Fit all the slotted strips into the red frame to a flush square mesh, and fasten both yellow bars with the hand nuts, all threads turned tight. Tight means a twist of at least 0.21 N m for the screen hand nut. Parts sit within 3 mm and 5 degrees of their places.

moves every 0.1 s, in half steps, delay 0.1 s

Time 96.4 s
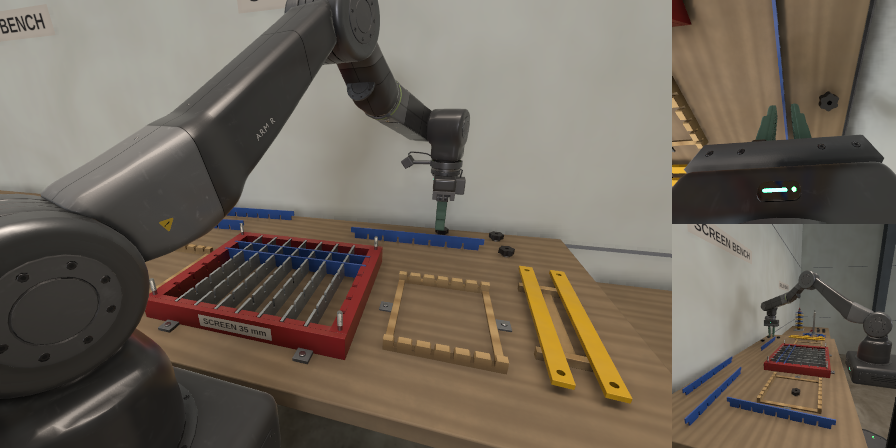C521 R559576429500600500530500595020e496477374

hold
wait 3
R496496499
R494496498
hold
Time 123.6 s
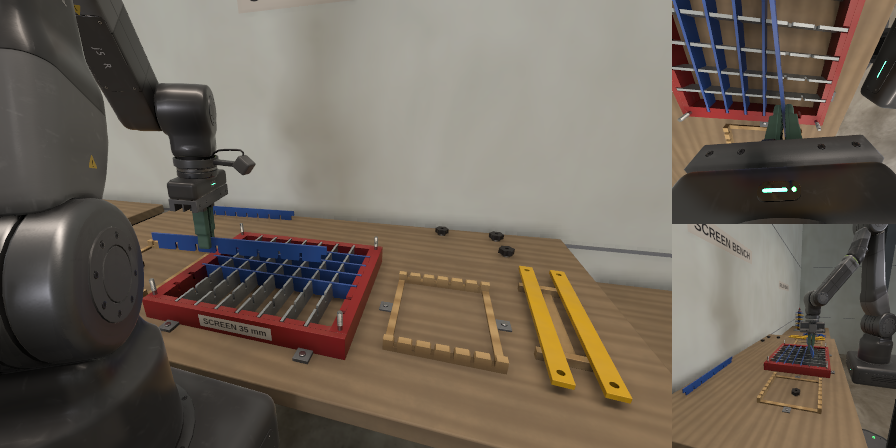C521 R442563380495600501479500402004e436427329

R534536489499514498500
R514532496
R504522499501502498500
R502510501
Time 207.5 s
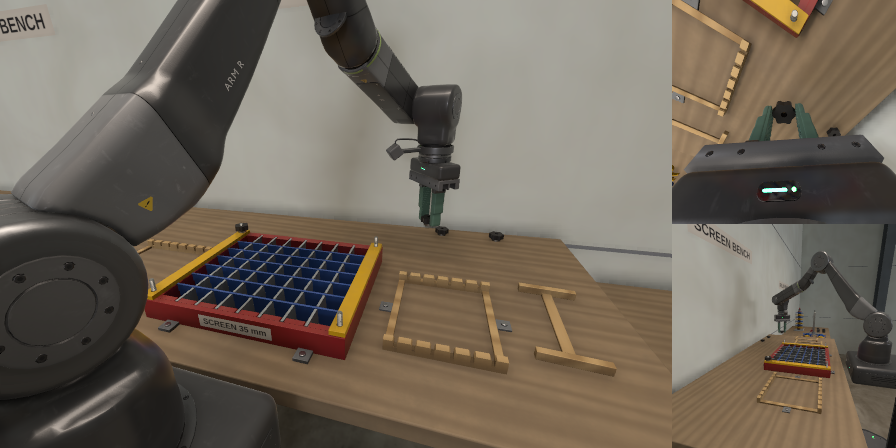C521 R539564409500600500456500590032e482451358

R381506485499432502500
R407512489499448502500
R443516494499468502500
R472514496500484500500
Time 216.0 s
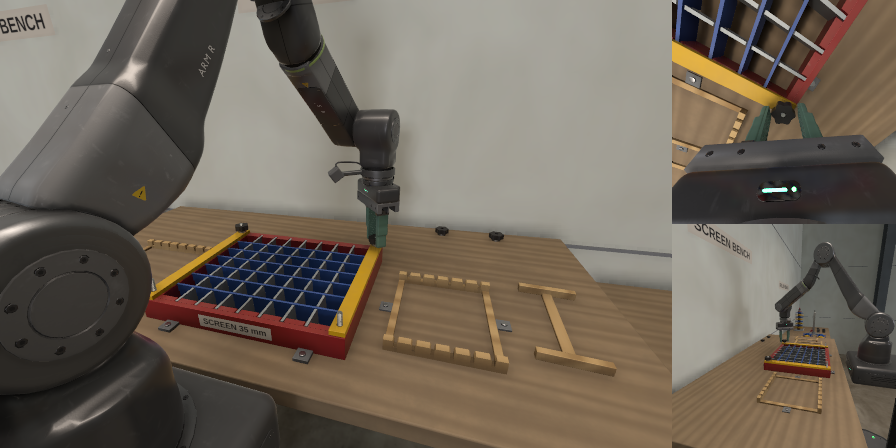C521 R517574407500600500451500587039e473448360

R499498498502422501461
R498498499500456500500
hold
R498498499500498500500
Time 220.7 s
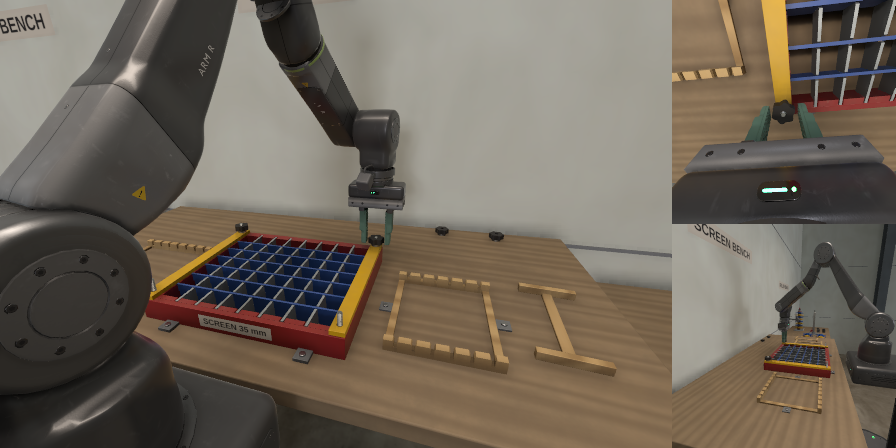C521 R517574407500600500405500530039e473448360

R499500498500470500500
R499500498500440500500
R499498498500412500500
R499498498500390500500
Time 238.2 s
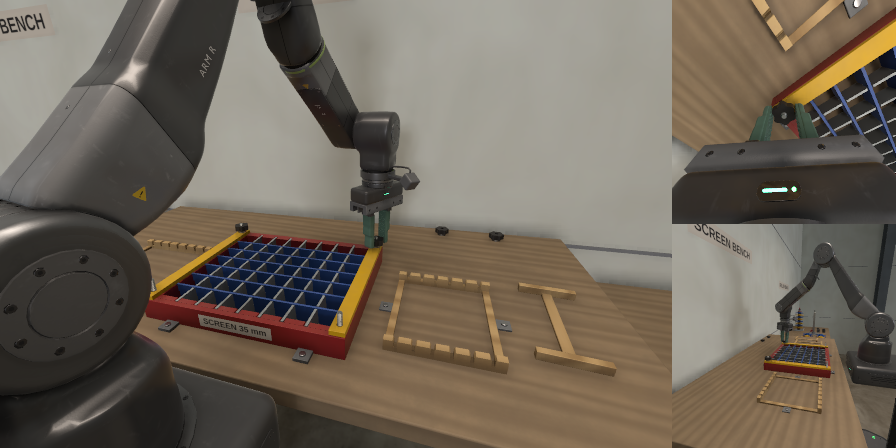C521 R517575407500600500411500453032e473449361

R498498499500616500500
R499498498500588500500
R499498498500556500500
R497498497500528500500
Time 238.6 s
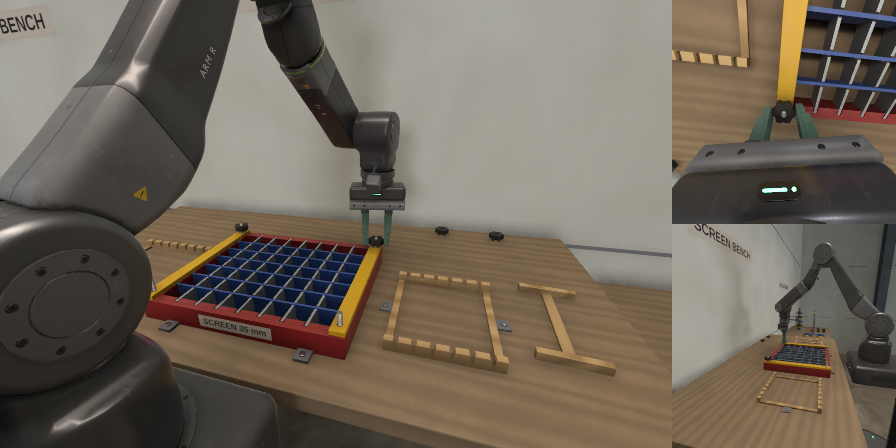C521 R518575407500600500402500522033e473449361

R499498498500512500500
hold
hold
R498498499500502500516
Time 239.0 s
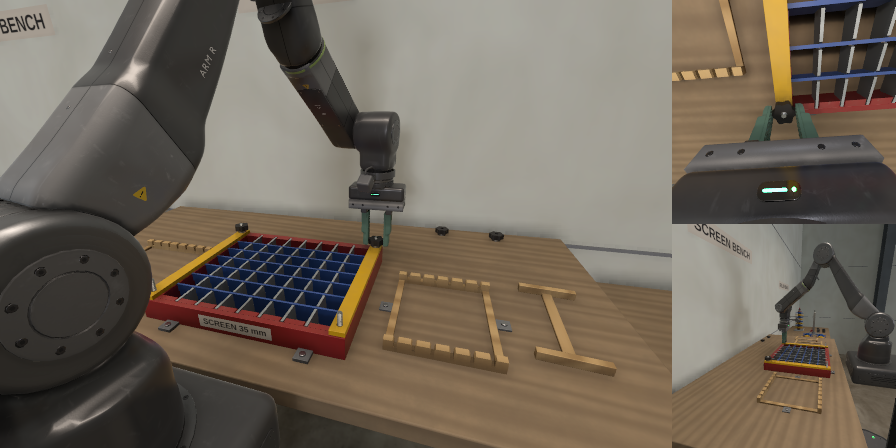C521 R518575407500600500405500530032e473449361

hold
hold
hold
R499498498
hold
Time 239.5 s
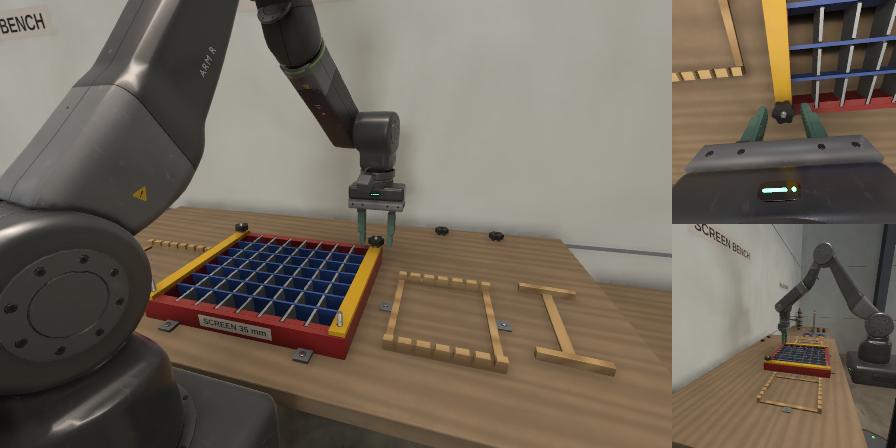C521 R517575407500600500405500530048e473449361

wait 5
R501500498
hold
hold
hold
R498486499500498500500
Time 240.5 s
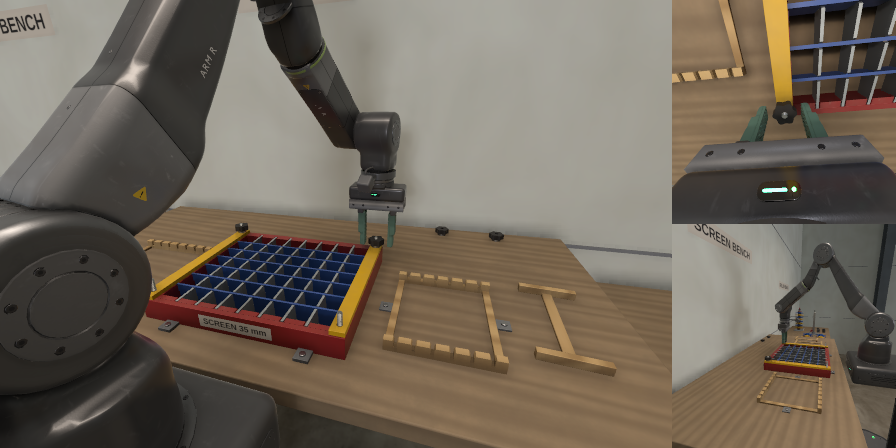C521 R518575407500600500405500530048e474449361

R500474500500494500500
R508464507500482500500
R521462515500466500500
R532472526500444500500
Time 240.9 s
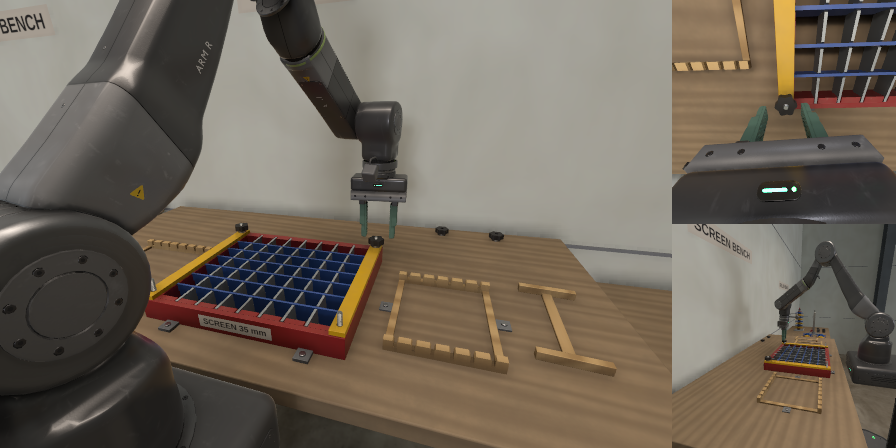C521 R520568409500600500401500517048e473447359

R542484533498424499500
R549494540498412499500
R553496541498408499500
R553498541498408499500
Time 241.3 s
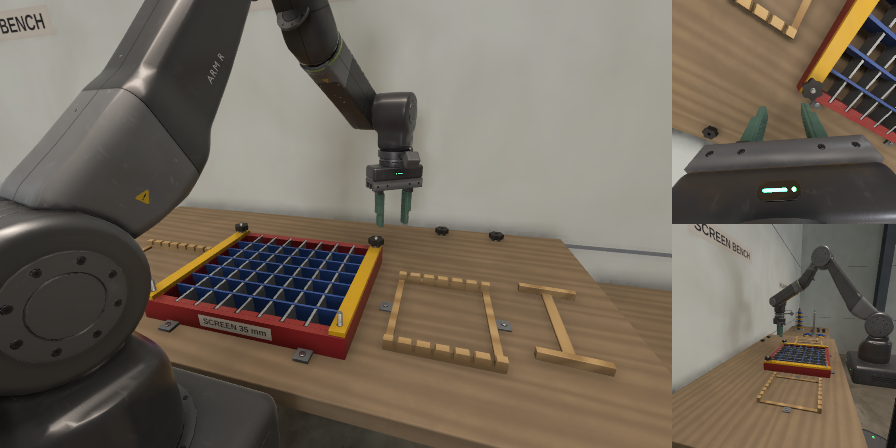C521 R530566417501600498410500457048e478453364

R553498541499406498500
R552498543499406498500
R552498543499406498500
R552500543501406498500
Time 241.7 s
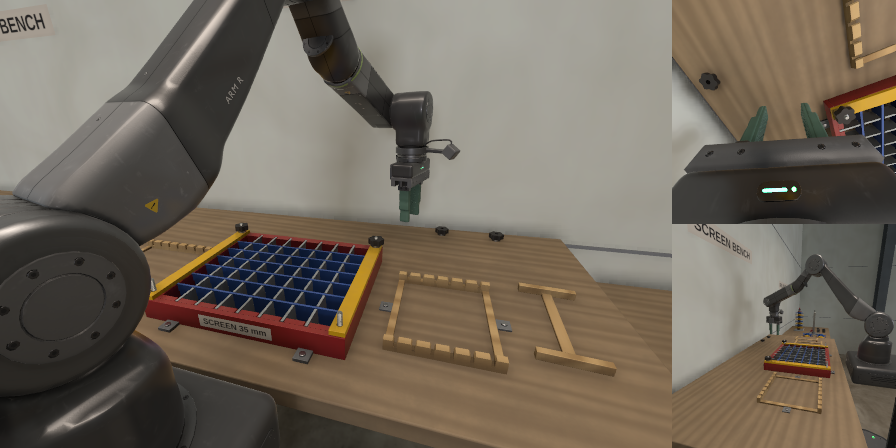C521 R542566426503600498458499409048e484462369

R552500543501406498500
R552498543501406496500
R552498543501406496500
R552498543501408498500
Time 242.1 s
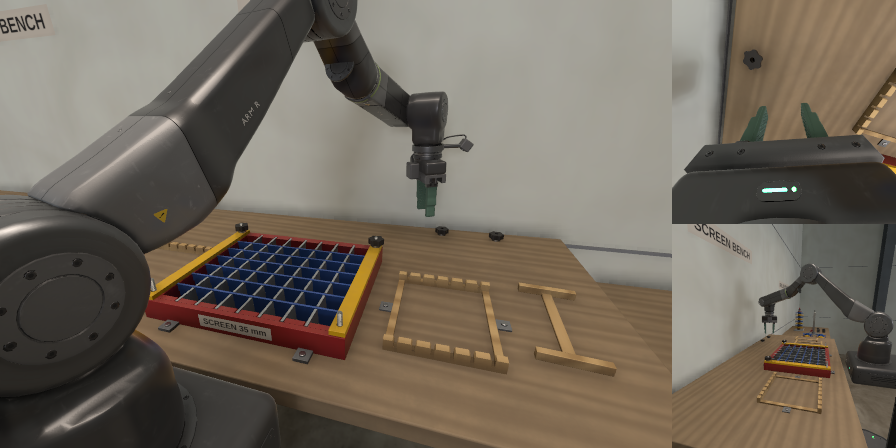C521 R554566436505600501526500404048e490472374

R550500542501408498500
R546506541502412499500
R541512537502422499500
R531526528502442499500
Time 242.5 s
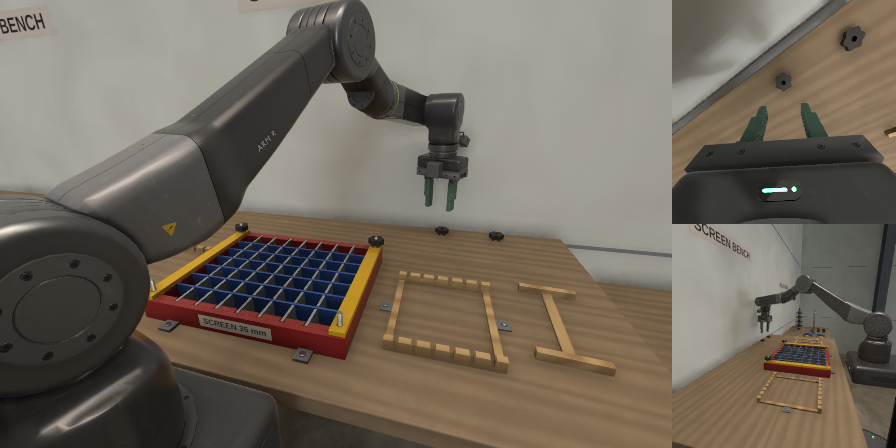C521 R564568445503600504579500438048e497487379

R520536518502462499500
R510536509502480499500
R503526503
R498514499
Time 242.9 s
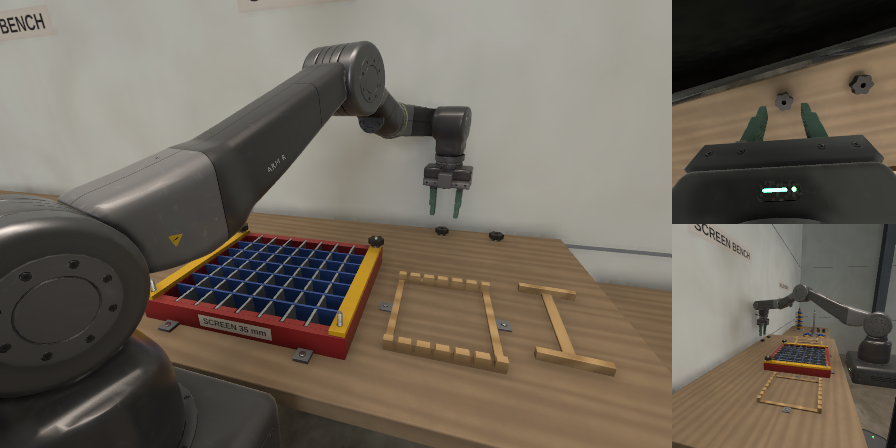C521 R567575448503600506589501454048e500495382

hold
hold
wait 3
R496496499
hold
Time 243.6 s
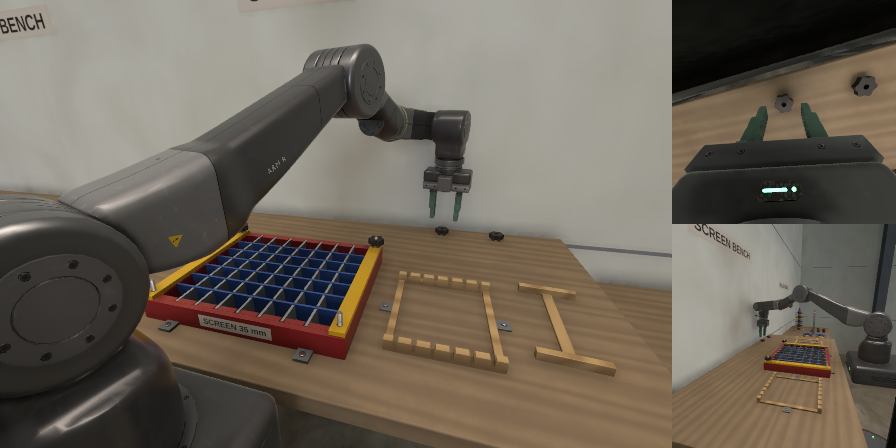C521 R567576448503600506589500453048e500495382

hold
hold
R497510497
R495524494
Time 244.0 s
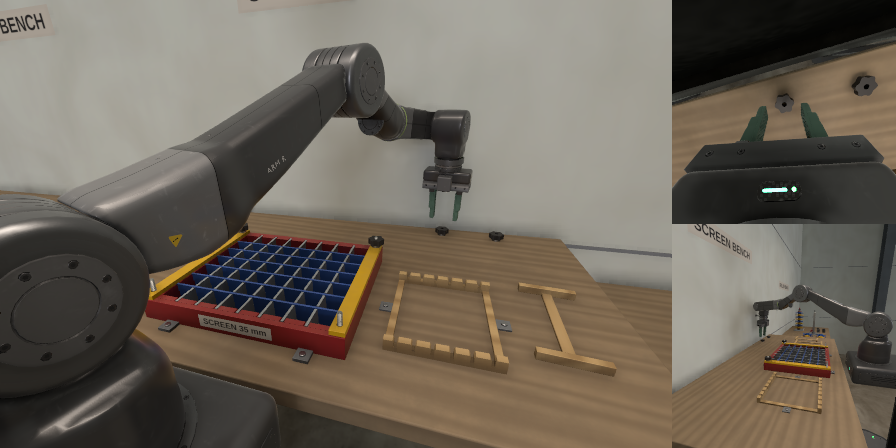C521 R567577448503600506589500453048e500495382

R497534495
R499536498
R500532500
R498524501
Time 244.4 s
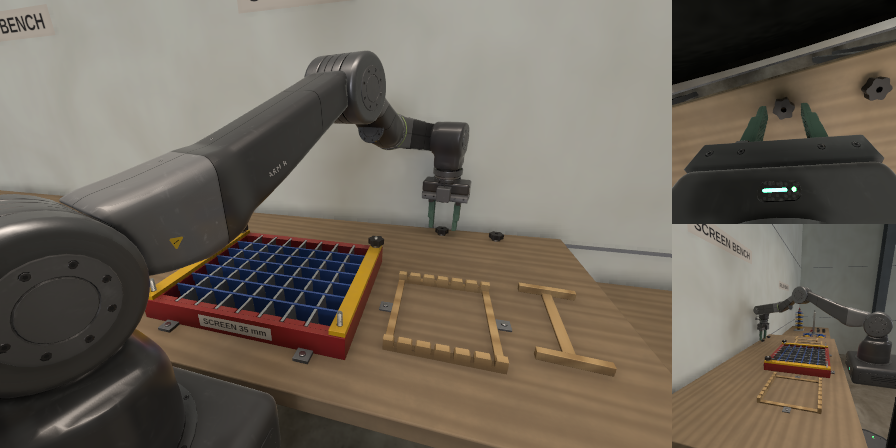C521 R567584447503600506589500453048e501498383

R498512499
hold
hold
R496498499500500500460
R496498499500500500460
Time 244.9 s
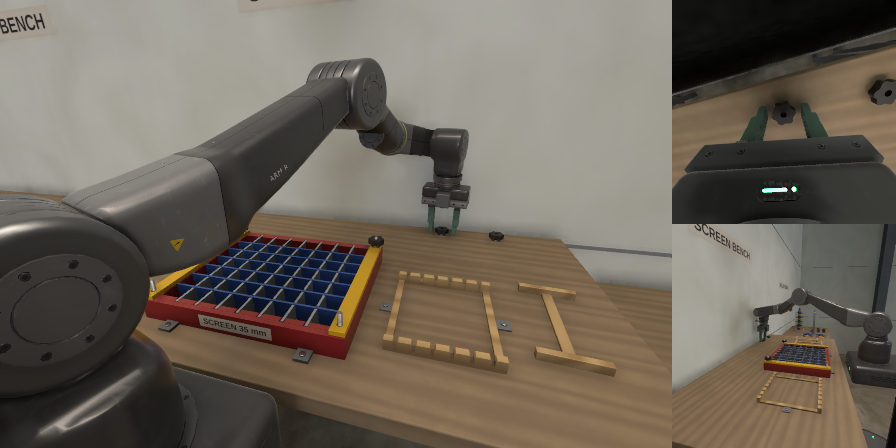C521 R567586447503600506589501453048e501499383

R498498499500500500460
hold
R499498498500500500460
hold
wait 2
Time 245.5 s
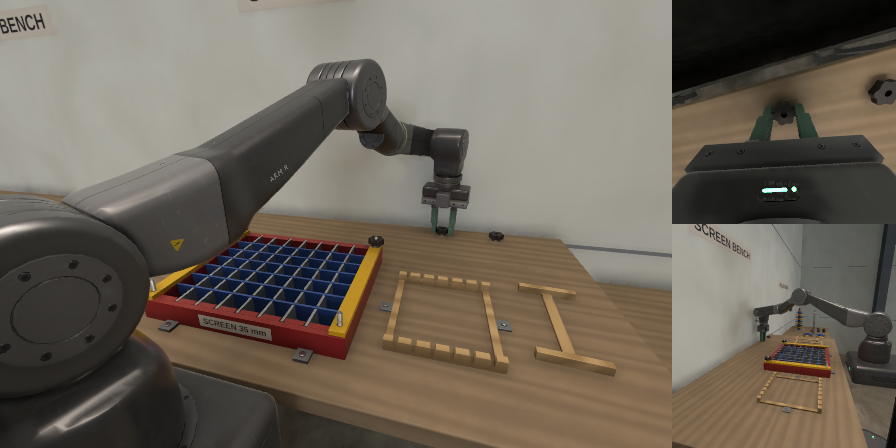C521 R567586447503600506589501453031e501500383

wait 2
R496484499
R496466499
R498440499
R497422495501498498500
R487418481500488500500
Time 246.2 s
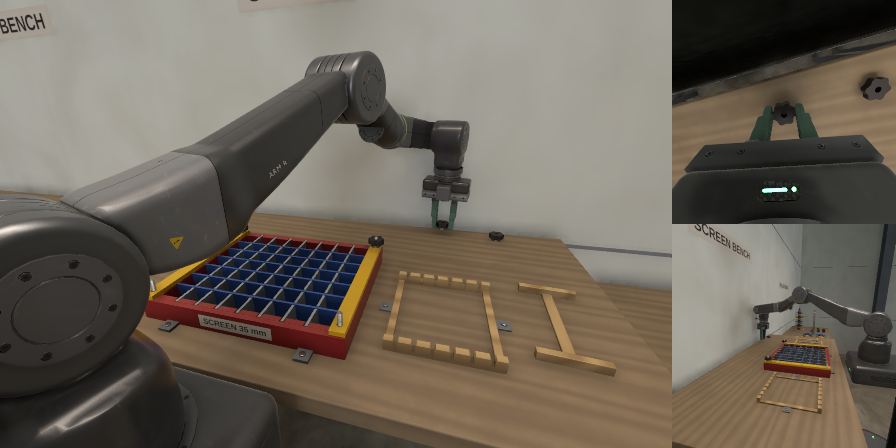C521 R567578448503600506589500454031e500494381

R473424465500474500500
R458448439500456500500
R442470416498440499500
R430486398498428499500
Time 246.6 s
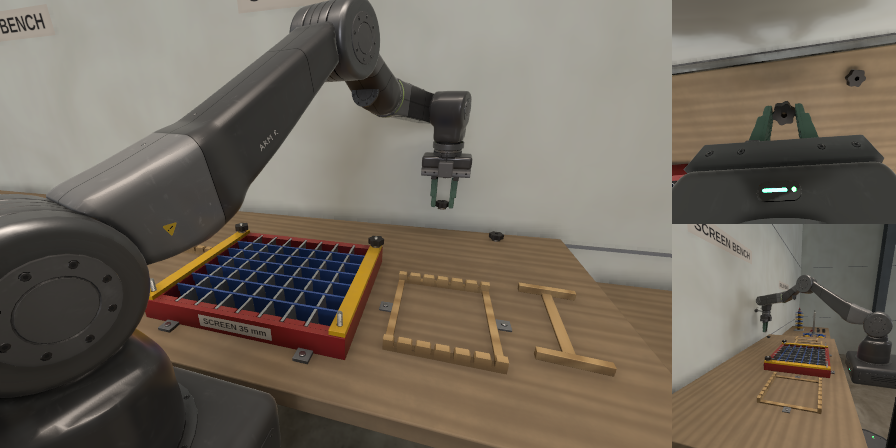C521 R561565438502600507597500477031e494472372

R426494392500422500500
R423498387499420502500
R423500387498420501500
R423500387498420499500
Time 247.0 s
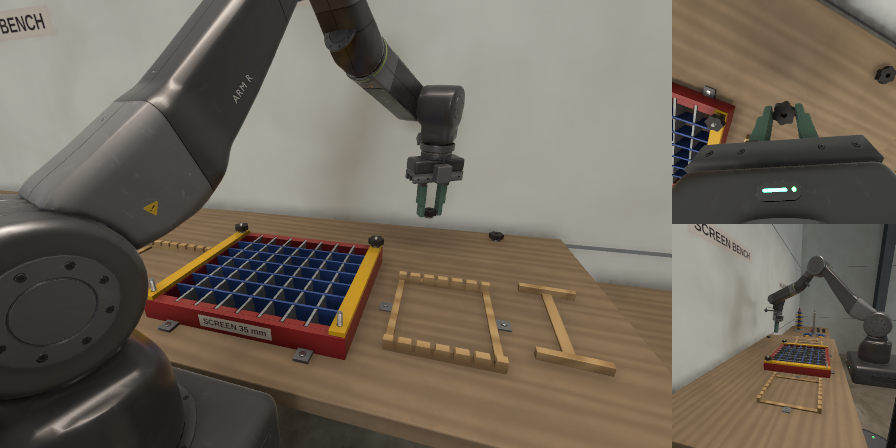C521 R545564415498600507594500534031e486453358

R424500385498418499500
R424498385500418500500
R424498385499418502500
R425498386498420501500
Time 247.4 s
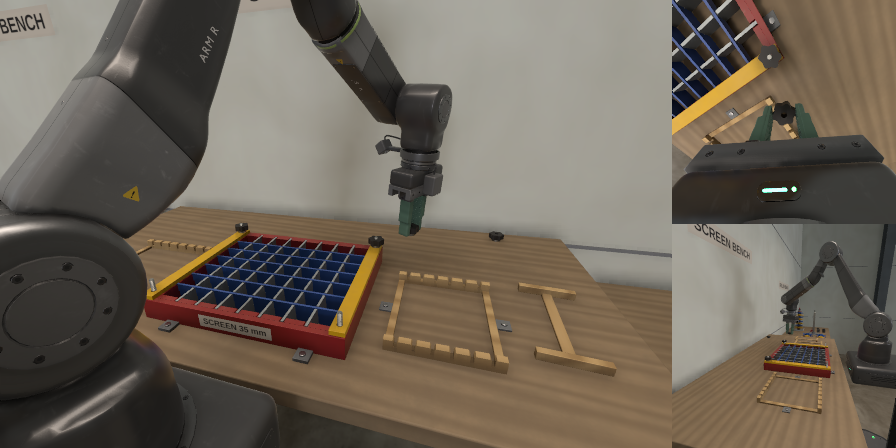C521 R529564391495600505559499581031e477440345

R425500388498420499500
R425500388500418500500
R425498386500418500500
R427500387498420499500
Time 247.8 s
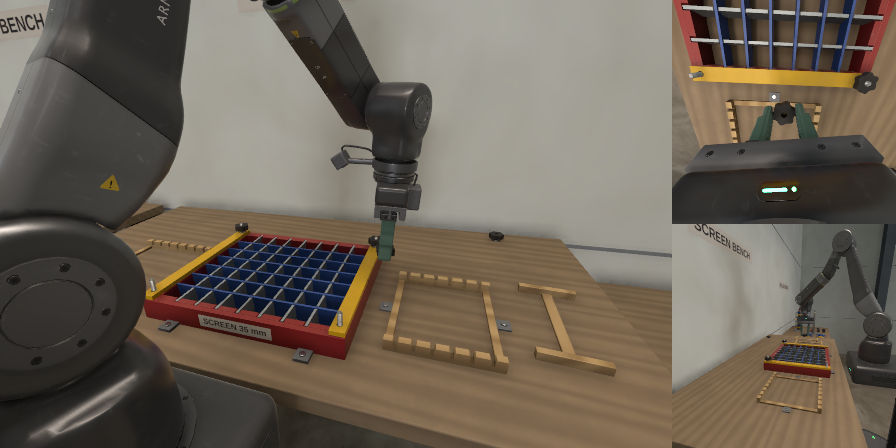C521 R513564367493600501502499600031e467432332

R429502393498424499500
R441508411499436502500
R456512431499450502500
R473514458498468499500
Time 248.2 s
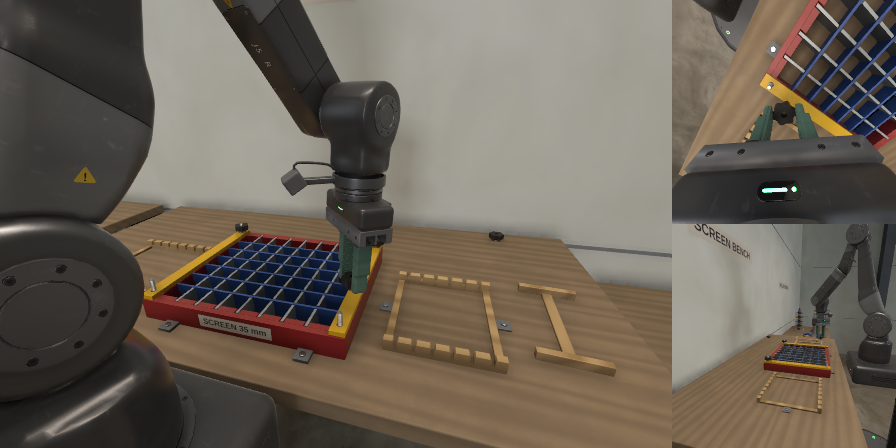C521 R499565346494600497453499588031e460428323

R487512481498484499500
R495508494
hold
hold
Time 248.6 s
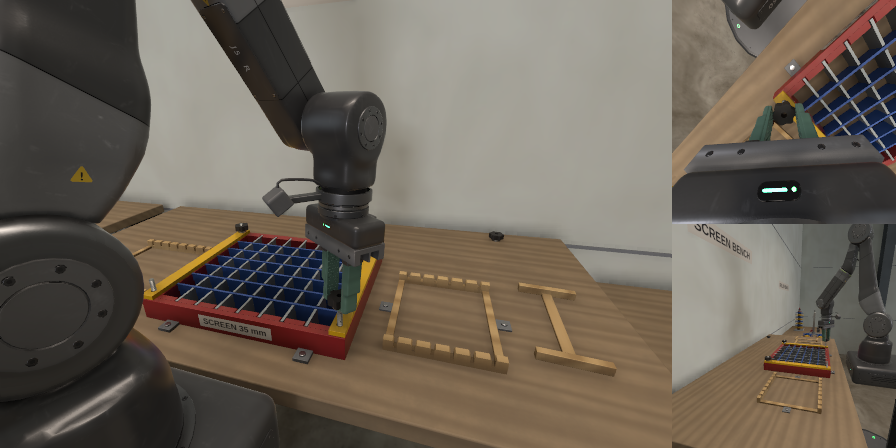C521 R497567342494600496443500582031e461428323

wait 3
R500500500
hold
R500500500
hold
hold
R498504499
R498510499
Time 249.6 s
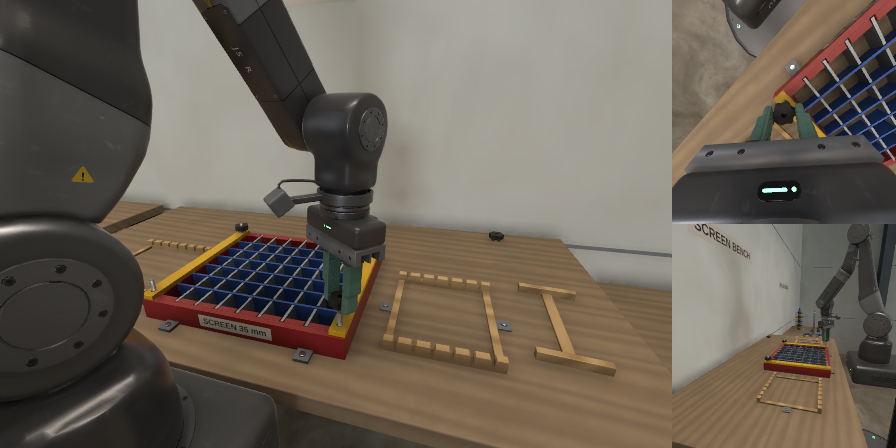C521 R497568342494600496443500582031e461428324

R498512499
R498510499
R498512499
R498514499
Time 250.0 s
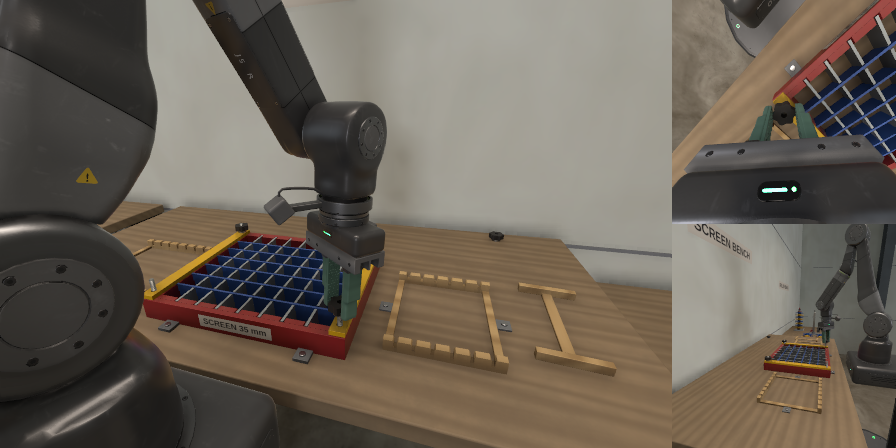C521 R497570342494600495443500582031e463429326

R500516500
R500514500
R500510500
R498506499
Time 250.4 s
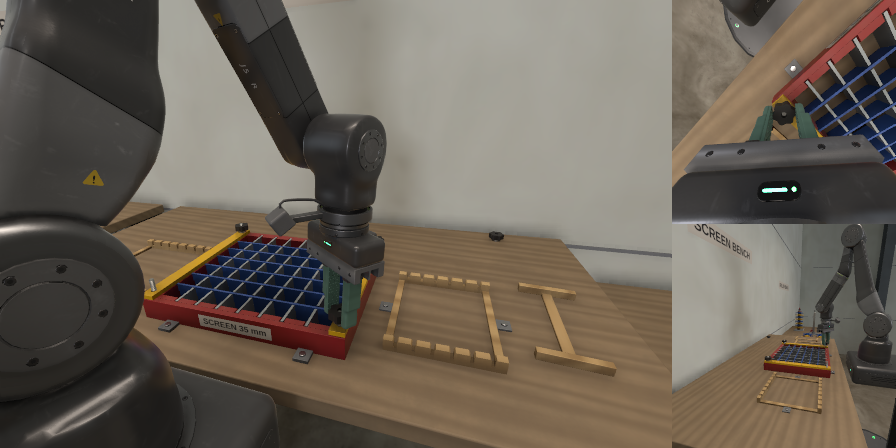C521 R497573342494600495443500582031e465430329

hold
hold
R500504500502500501510
R500504500502500501508
hold
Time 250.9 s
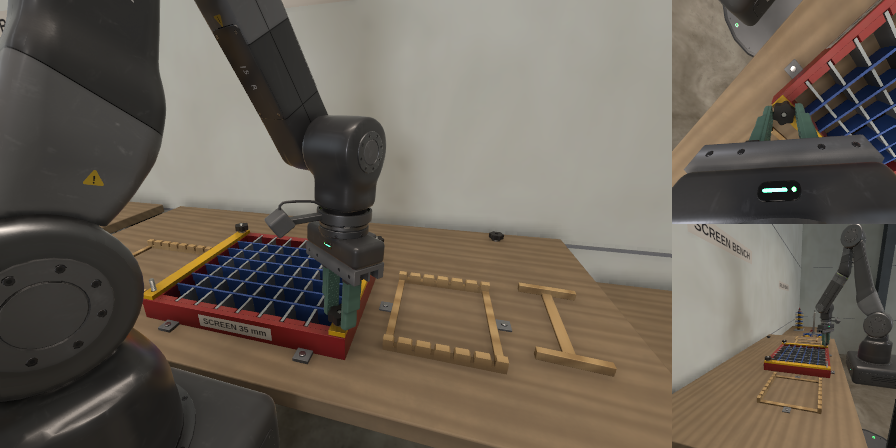C521 R497573342494600496443500582031e466430329

hold
hold
hold
R498498499501500498500
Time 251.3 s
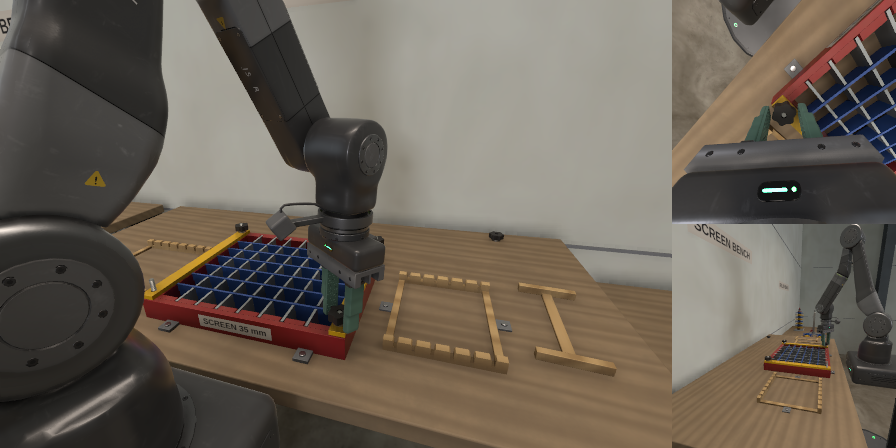C521 R497574342494600496443500582039e466431330

R500496500504500495500
R500496500505500491500
R500498500505500491500
R500500500504494495500
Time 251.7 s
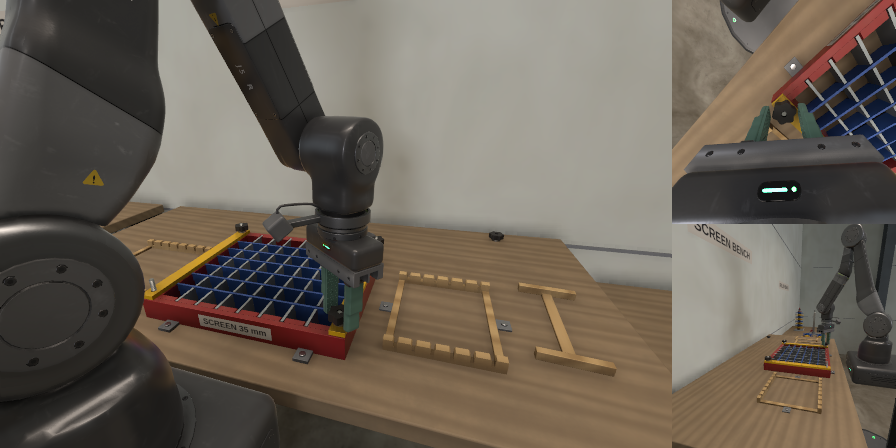C521 R497574342498600498443500582039e464430328

R500500500503486497500
R498500499501486498461
R498498499500492500500
hold
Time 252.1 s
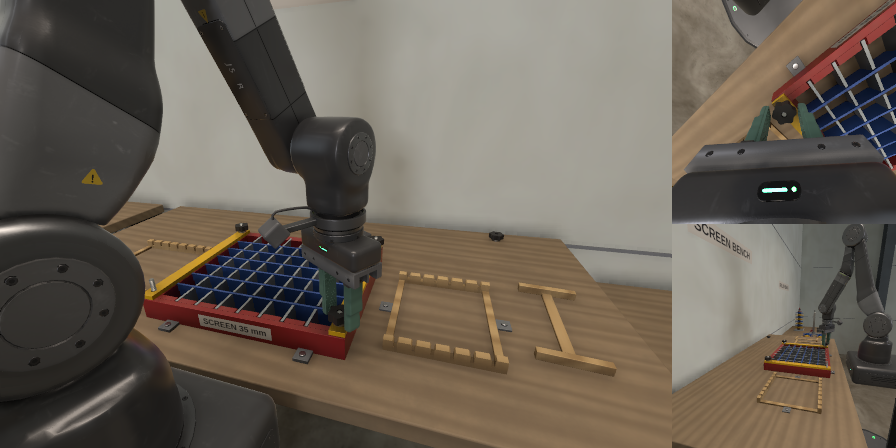C521 R497574342500600500437500578039e464430328

hold
hold
hold
R498500499500516500500
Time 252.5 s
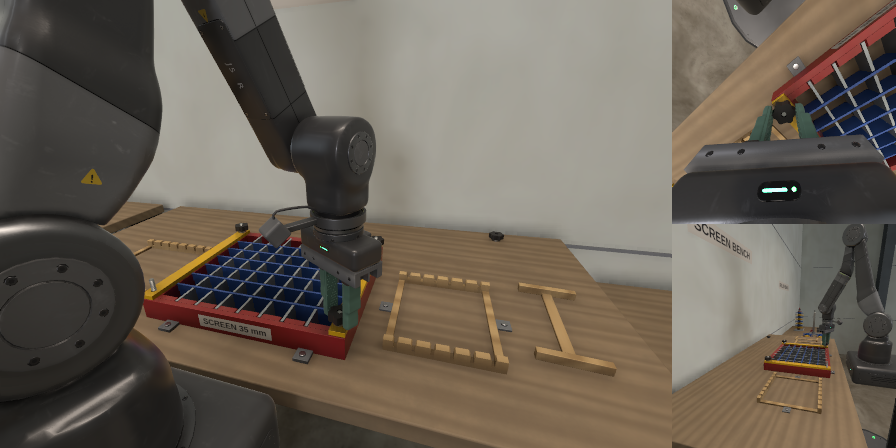C521 R497574342500600500437500577032e464430328

R498500499500544500500
R498500499500576500500
R498500499500602500500
R498500499500616500500
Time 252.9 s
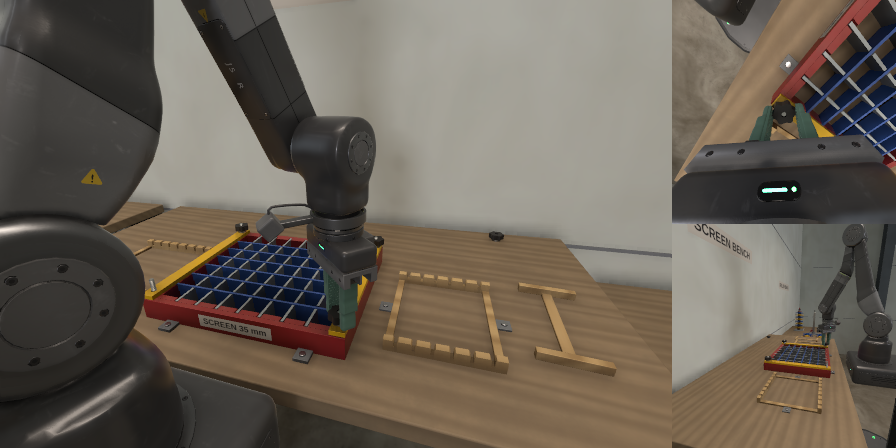C521 R497574342500600500472500596032e464430328

R498500499500620500500
R498500499500620500500
R498500499500620500500
R499500502500620500500
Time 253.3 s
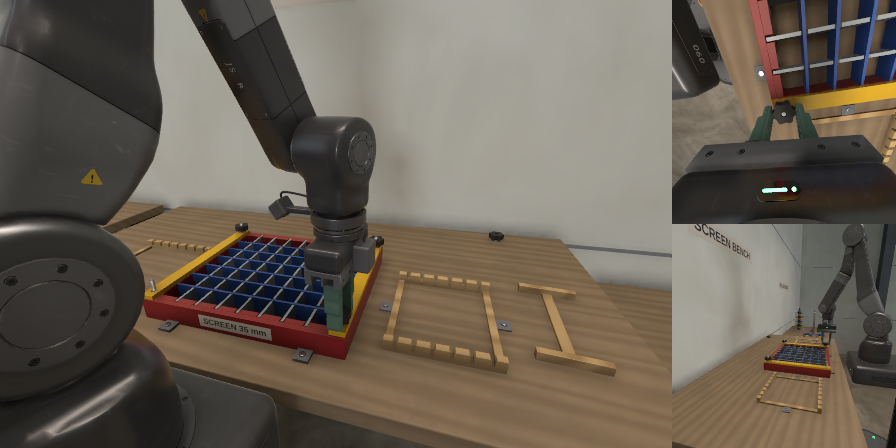C521 R497574342500600500557500582032e464430328

R499500502500620500500
R499500502500622500500
R499500502500622500500
R499500502500620500500
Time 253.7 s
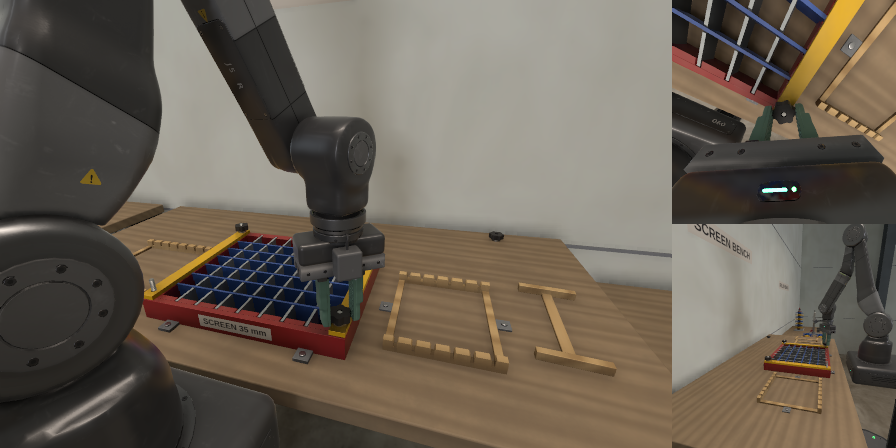C521 R497574342500600500600500507032e464430328

R499500502500620500500
R501500502500620500500
R501500502500620500500
R501500502500622500500
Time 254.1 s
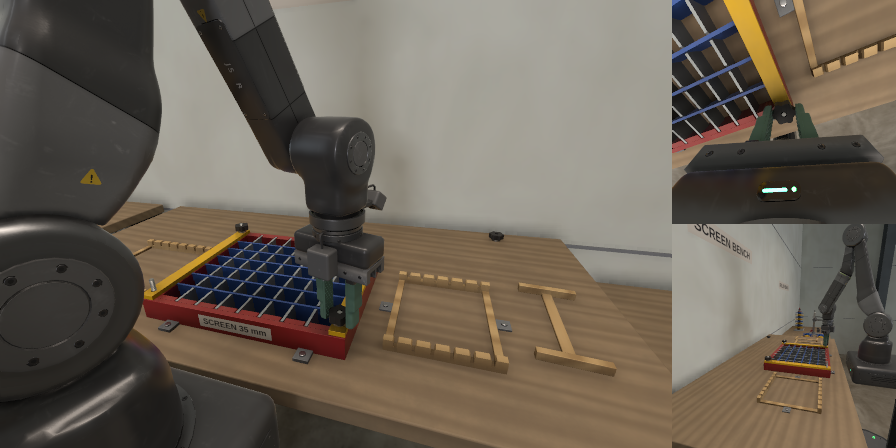C521 R497574342500600500568500427032e464430328

R502500501500622500500
R502500501500620500500
R502500501500620500500
R502500501500620500500
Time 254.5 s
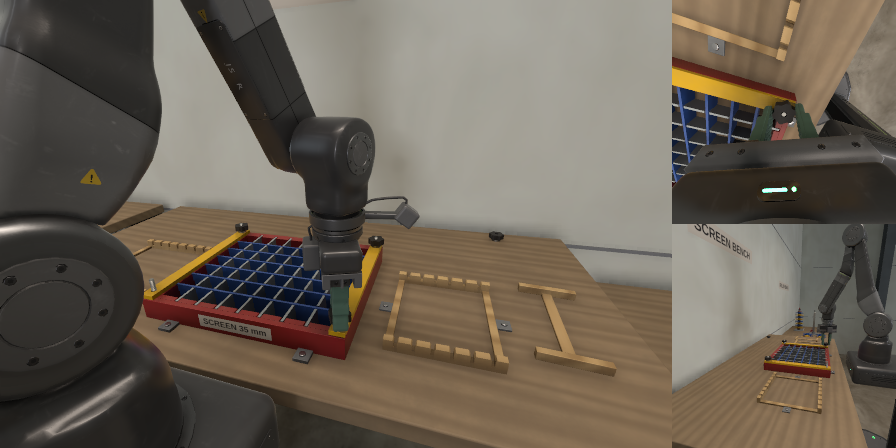C521 R496574342500600500486500401032e464430328

R502500501500620500500
R502500499500622500500
R502500499500622500500
R502500499500620500500
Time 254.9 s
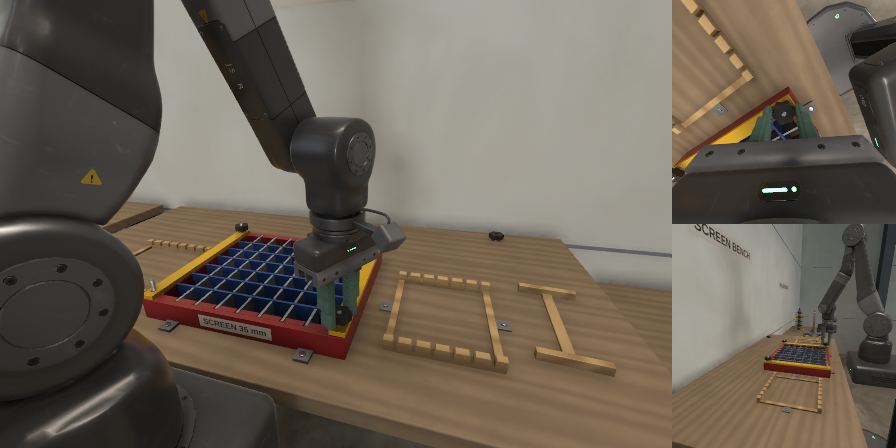C521 R497574342500600500414500449032e464430328

R501500498500620500500
R501500498500610500500
R501500498500592500500
R501500498500562500500
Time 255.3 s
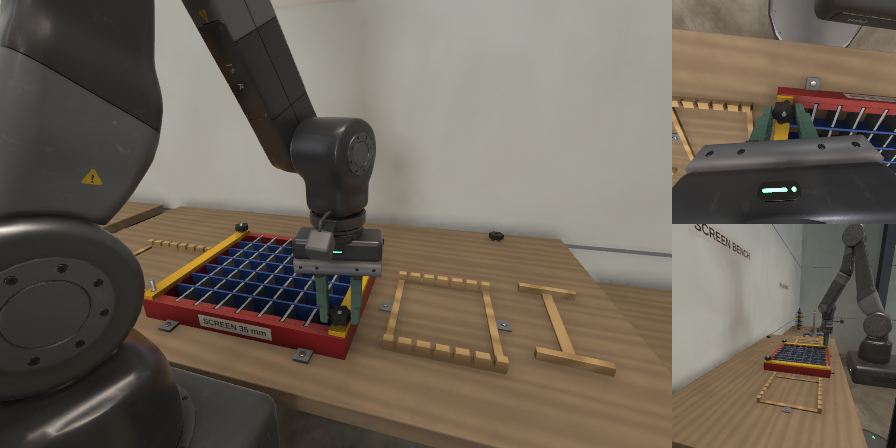C521 R497574342500600500404500530032e464430328

R501500498500528500500
hold
hold
R501500498500500500510
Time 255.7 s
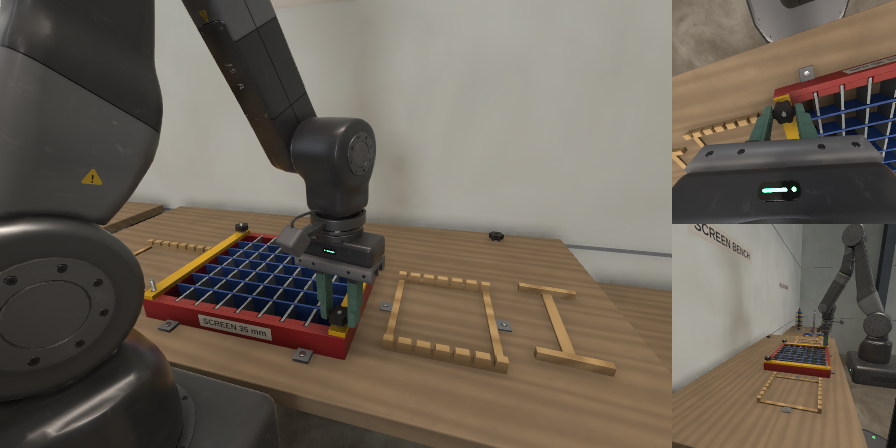C521 R497574342500600500412500548032e464430328

R501500498500500500507
hold
hold
R498500499500494500500
R498500499500468500500
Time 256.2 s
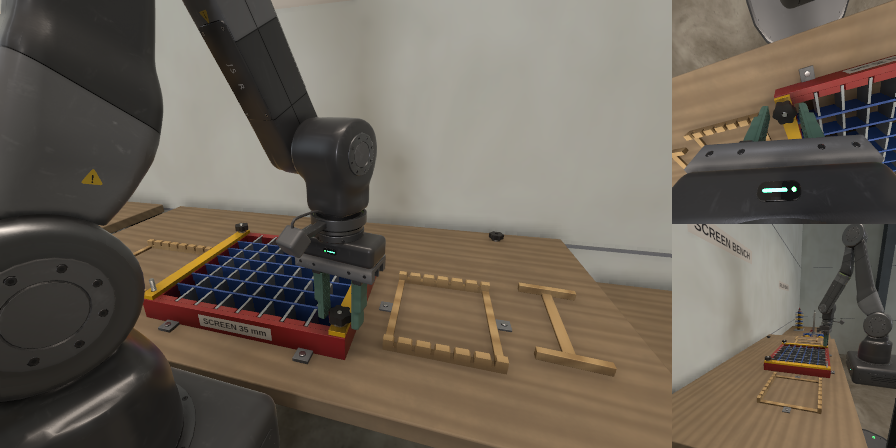C521 R497574342500600500412500548039e464430328

R498500499500438500500
R500498500500410500500
R500498500500392500500
R498500499500382500500
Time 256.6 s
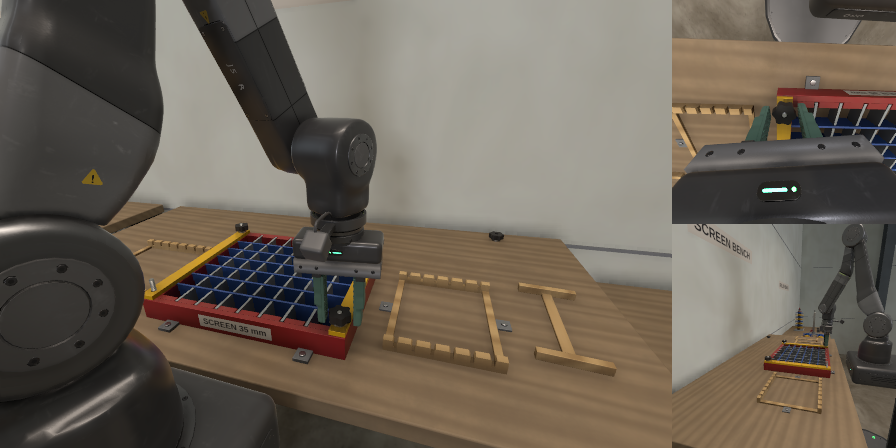C521 R497574342500600500400500499039e464430328

R498500499500380500500
R498500499500380500500
R500500500500380500500
R500500500500378500500
